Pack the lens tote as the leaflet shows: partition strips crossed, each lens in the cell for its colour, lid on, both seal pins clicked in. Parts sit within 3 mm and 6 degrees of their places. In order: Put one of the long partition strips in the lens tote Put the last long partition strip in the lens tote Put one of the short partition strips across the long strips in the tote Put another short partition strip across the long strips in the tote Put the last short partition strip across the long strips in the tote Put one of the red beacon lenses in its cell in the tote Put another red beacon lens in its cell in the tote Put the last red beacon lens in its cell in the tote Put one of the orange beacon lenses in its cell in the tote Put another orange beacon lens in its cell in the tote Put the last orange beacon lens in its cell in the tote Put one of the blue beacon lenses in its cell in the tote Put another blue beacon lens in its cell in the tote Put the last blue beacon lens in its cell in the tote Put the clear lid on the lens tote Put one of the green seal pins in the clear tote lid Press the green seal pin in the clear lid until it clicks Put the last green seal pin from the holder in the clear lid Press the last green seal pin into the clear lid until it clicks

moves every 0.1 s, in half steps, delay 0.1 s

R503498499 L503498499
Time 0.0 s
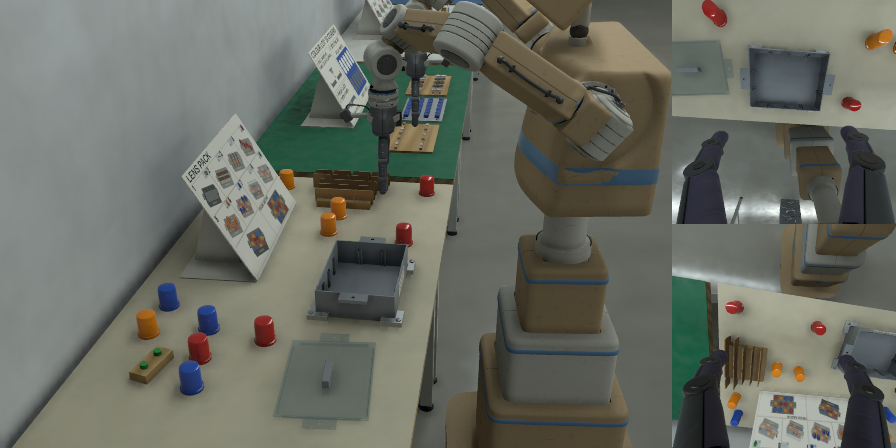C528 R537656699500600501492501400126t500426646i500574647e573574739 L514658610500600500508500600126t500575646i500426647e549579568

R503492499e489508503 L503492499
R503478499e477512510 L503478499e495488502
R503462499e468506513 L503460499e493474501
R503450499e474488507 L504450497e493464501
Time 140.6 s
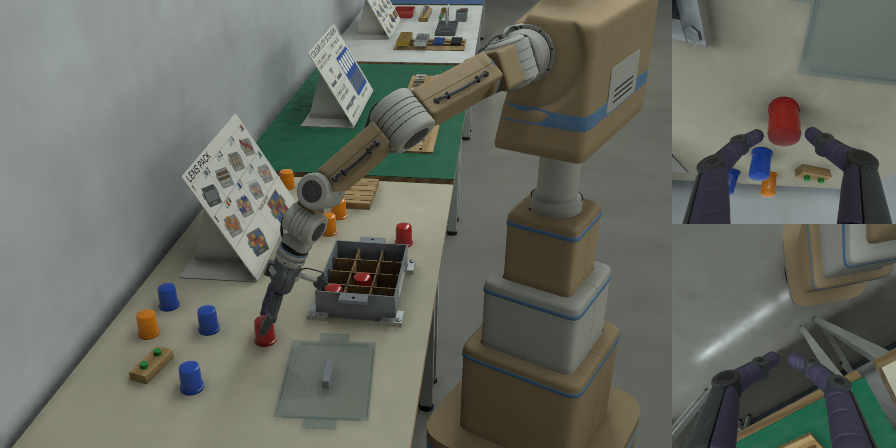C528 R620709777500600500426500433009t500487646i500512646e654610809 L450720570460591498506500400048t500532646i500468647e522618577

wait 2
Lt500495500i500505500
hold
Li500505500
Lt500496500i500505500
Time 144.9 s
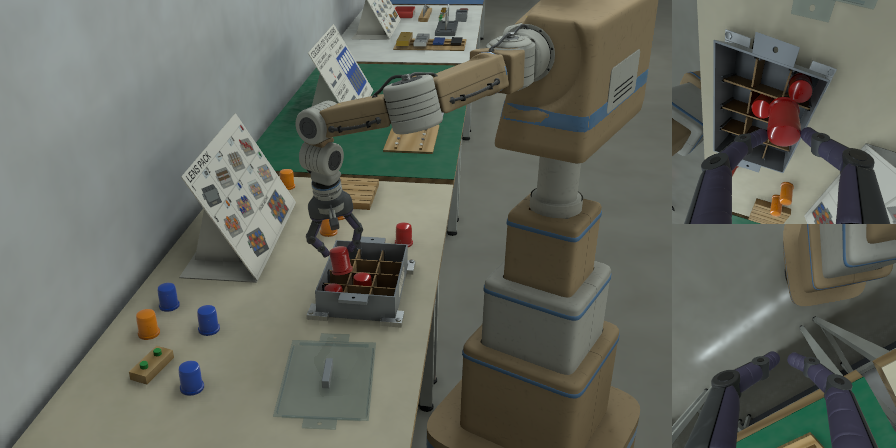C528 R620709777500600500426500433009t500487646i500512646e654610809 L491699607514597519401515497038t500527646i500473647e525608572

L554494548522558493500
L555494546522556491500
L553494546524556492500
L552494547528556494500
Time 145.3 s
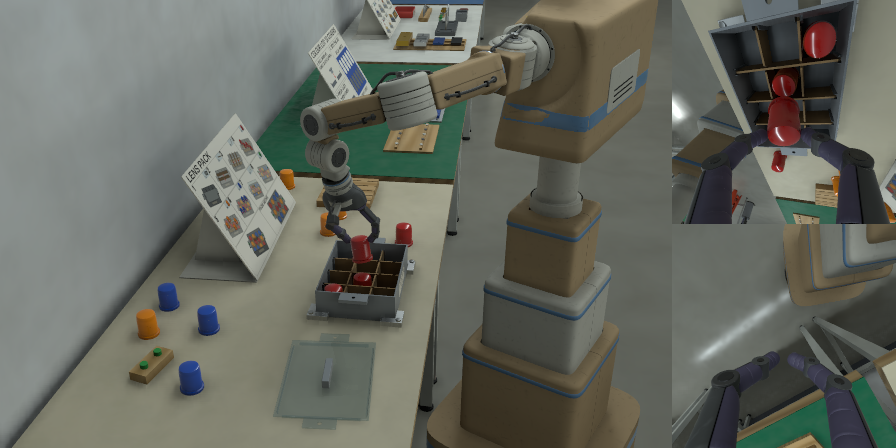C528 R620709777500600500426500433009t500487646i500512646e654610809 L502698617529593524410518539038t500527646i500473647e522608575

L550494546530552495500
L549496544529548497500
L543498538526542498500
L537500533524534497500
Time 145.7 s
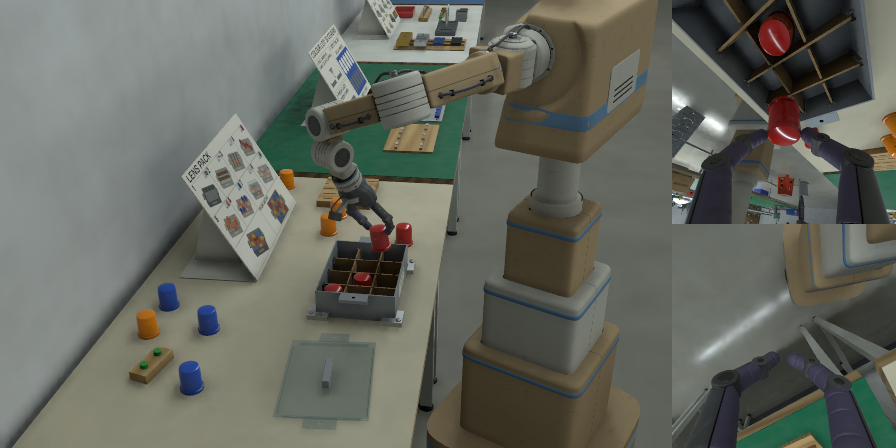C528 R620709777500600500426500433009t500487646i500512646e654610809 L513698627541586529431509572038t500527646i500473647e520609577

L528506524517524498500
L521514516512516499500
L512512508507510499500
L505506503
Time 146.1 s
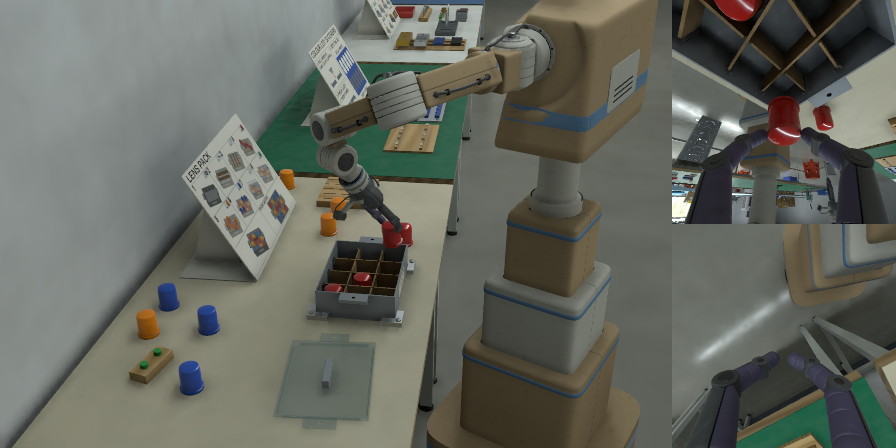C528 R620709778500600500426500433009t500487646i500512646e654610809 L518700631548582531444501583038t500527646i500473647e519610580

hold
L503500499
hold
hold
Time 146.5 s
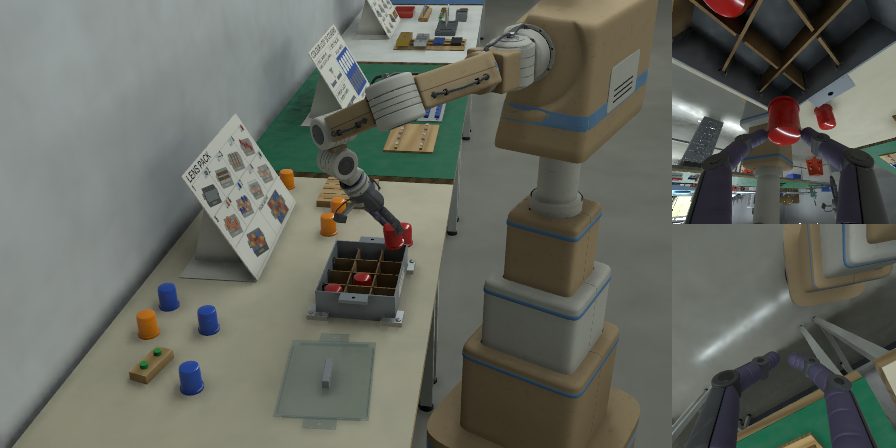C528 R620709777500600500426500433009t500487646i500512646e654610809 L518701632548582531445501583038t500527646i500473647e519610580

hold
hold
L500520496501504503500
L497544494501506503500
L498562495
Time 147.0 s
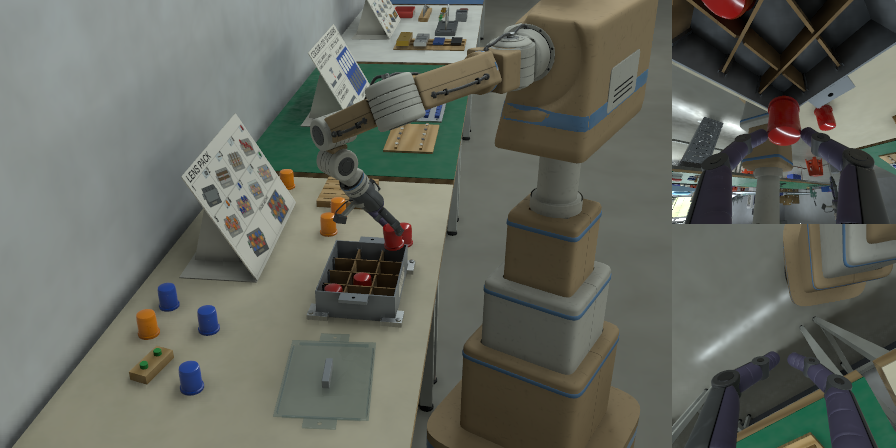C528 R620709777500600500426500433009t500487646i500512646e654610809 L518704631548582531446500584038t500527646i500473647e517612582

L500564500502502501500
L504552502
L505534503
L505516503
